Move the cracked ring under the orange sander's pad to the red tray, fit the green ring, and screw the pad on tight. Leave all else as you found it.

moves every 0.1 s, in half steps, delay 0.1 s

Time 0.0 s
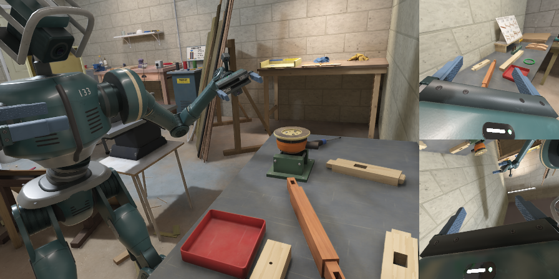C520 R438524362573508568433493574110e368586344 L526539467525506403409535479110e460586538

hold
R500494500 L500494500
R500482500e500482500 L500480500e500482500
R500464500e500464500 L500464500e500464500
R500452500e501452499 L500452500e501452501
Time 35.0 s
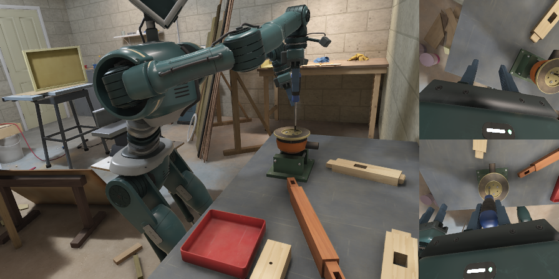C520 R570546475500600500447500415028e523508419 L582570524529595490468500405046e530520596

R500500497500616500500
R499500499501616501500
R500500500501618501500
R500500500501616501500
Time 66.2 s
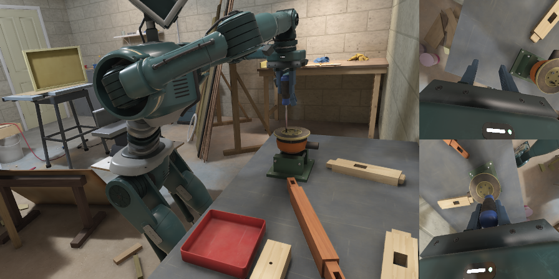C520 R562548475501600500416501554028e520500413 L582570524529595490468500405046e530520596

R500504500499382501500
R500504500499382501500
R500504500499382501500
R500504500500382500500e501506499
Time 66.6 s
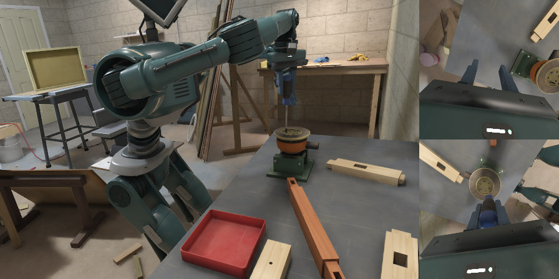C520 R562548475501600500404501473028e521503413 L582570524529595490468500405046e530520596

R499502501500382500500
R499502501500382500500
R499502501499382501500
R499502501499382501500
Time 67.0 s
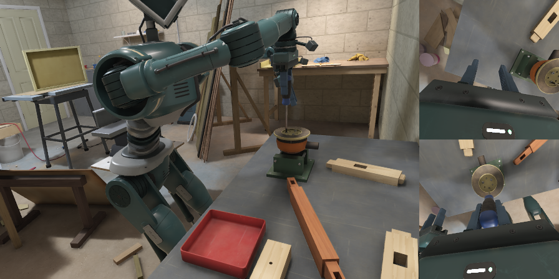C520 R562548475501600500455501411028e522505413 L582570524529595490468500405046e530520596

R499502501500382500500
R499502501500382500500
R499502501500390500500
R499502501500428500500
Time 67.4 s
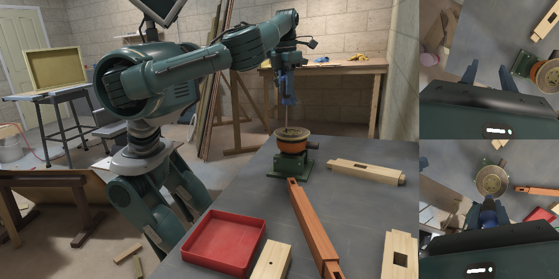C520 R562548475500600500536500407028e522507413 L582570524529595490468500405046e530520596

hold
hold
hold
R500496500
R500490500500508503500
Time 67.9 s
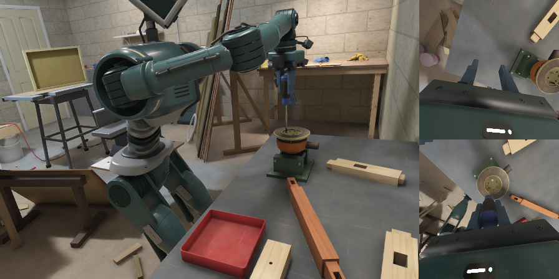C520 R562548475501600500555500417028e522508413 L582570524529595490468500405046e530520596

R500488500501546501500
R500494500500588500500
R501498499500612500500
R503500500500616500500
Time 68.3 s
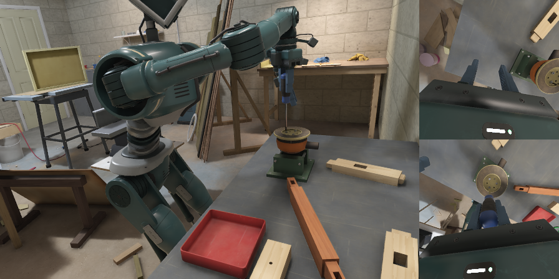C520 R562546475500600500517500401028e522507413 L582570524529595490468500405046e530520596

R500500500500616500500
R500500500501616501500
R500500500501616501500
R501498499500616500500
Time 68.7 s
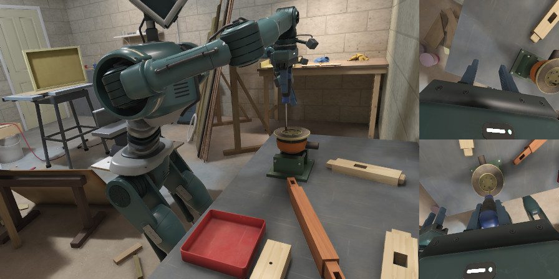C520 R562547475500600500438500421028e522505413 L582570524529595490468500405046e530520596

R500498497500616500500
R499500499500618500500
R499500499501618501500e496484499
R500498500500616500500
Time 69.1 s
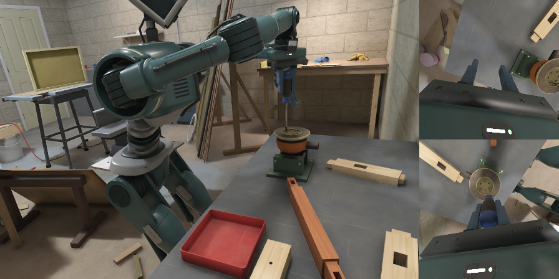C520 R562547475500600500400500493028e521503413 L582570524529595490468500405046e530520596

R499498499500616500500
R500500500500616500500
R499500499501616501500
R499500501501618501500
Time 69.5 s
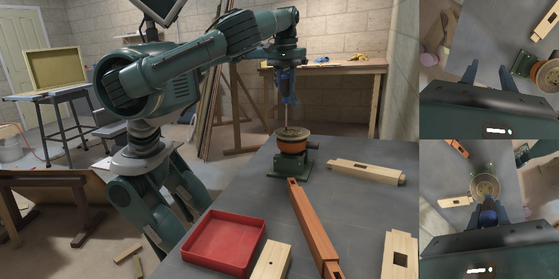C520 R562546474500600500427500569028e520499413 L582570524529595490468500405046e530520596

R499500501500618500500
R500500500499616501500e492476506
R499500501500616500500
R499498501500616500500
